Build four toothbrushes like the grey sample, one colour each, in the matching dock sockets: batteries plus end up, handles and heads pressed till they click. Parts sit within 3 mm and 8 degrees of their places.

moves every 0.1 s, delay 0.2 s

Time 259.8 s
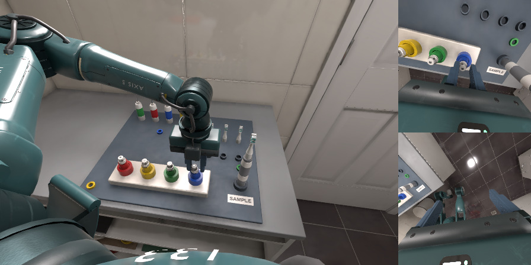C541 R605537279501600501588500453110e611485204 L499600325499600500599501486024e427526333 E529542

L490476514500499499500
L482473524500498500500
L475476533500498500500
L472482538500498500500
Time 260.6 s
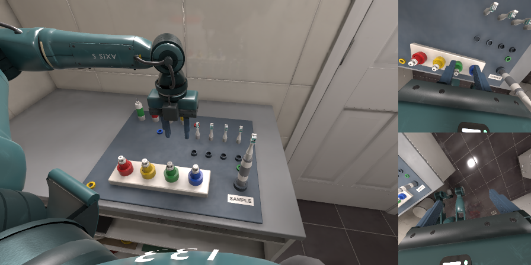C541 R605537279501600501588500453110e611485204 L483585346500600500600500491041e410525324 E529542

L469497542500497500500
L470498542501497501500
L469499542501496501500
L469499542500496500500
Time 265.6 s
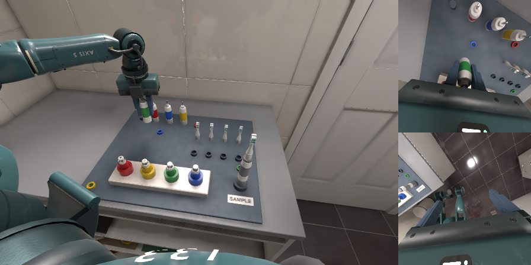C541 R605537279501600501588500453110e611485204 L460588367500600501600500505026e402531319 E529542

L525491453499499500500
L525492453
L526493453
L525495454
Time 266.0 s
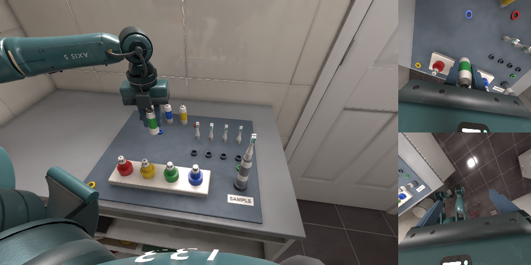C541 R605537279501600501588500453110e611485204 L471584347500600501600500506026e402529318 E529542

L523500458
L519505465e511492508
L512509478
L505511491500500499500
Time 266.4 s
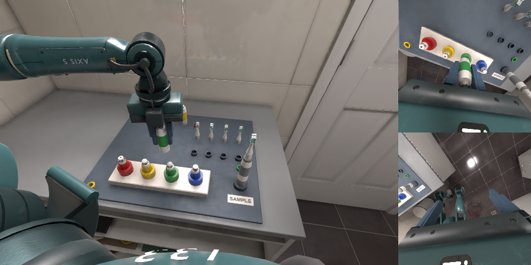C541 R605537279501600501588500453110e611485204 L481585328500600500600500506026e406526321 E529542

L501508497
hold
hold
hold
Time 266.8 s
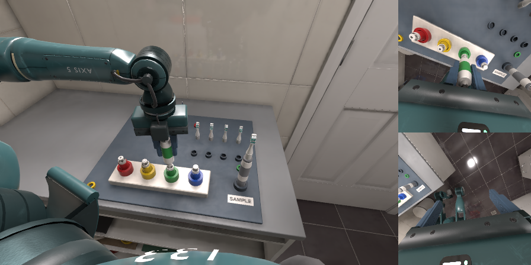C541 R605537279501600501588500453110e611485204 L482587327501600500600499506026e406527321 E529542

hold
L500506501
L500512501
L500513501
L500512501
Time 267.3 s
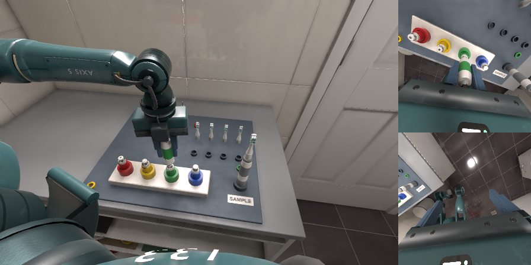C541 R605537279501600501588500453110e611485204 L482590327500600500600500506026e407528322 E529542

L500511500
L500509500
L500508500
L500508500
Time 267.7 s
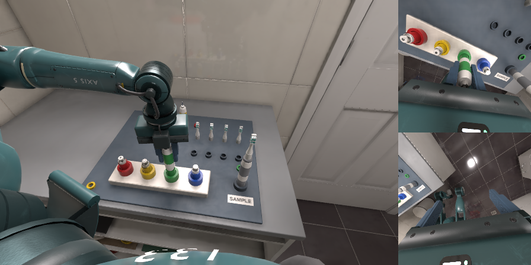C541 R605537279501600501588500453110e611485204 L482595327500600500600500506026e407529322 E529542

L500509500
L500511500
L499511500
L500510501
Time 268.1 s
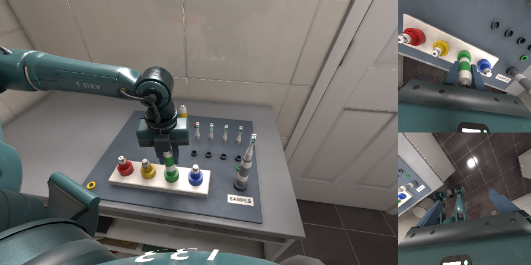C541 R605537279501600501588500453110e611485204 L482596328500600501600500505026e407530323 E529542

L500506501
L500502500
L500501500
hold
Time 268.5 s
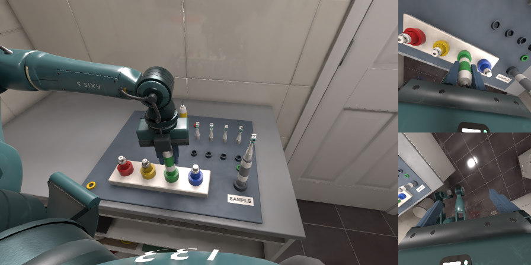C541 R605537279501600501588500453110e611485204 L482596327500600500600500505026e407530323 E529542

hold
hold
L500502500500500500513
hold
hold
